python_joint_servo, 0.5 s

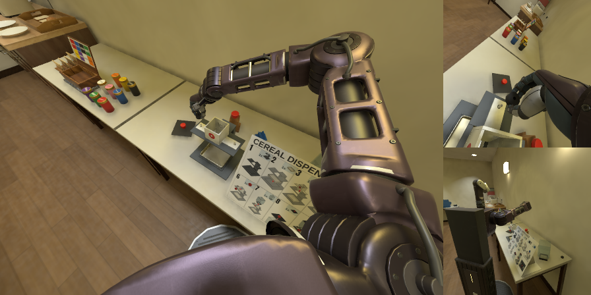R joints 104 32 -118 97 71 -39 50, 567 -47 228, -1 1 -100, 88 47 0, 20, tips 12 23 104, 20 57 105, 5 55 105, -8 36 47, -18 35 43. Torso joints 692. Base. Camera 121 -21 641, 54 -14 -83, -25 -97 0
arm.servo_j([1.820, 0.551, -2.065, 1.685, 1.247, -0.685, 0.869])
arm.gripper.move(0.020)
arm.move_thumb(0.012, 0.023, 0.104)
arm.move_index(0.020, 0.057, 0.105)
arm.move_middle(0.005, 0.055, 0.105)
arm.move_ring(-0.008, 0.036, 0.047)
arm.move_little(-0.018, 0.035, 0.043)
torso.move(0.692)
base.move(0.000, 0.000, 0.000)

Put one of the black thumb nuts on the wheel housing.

arm.servo_j([1.757, 0.545, -2.072, 1.672, 1.159, -0.657, 0.918])
arm.gripper.move(0.006)
arm.move_thumb(0.013, 0.033, 0.102)
arm.move_index(0.019, 0.051, 0.104)
arm.move_middle(0.005, 0.051, 0.104)
arm.move_ring(-0.008, 0.037, 0.047)
arm.move_little(-0.018, 0.034, 0.043)
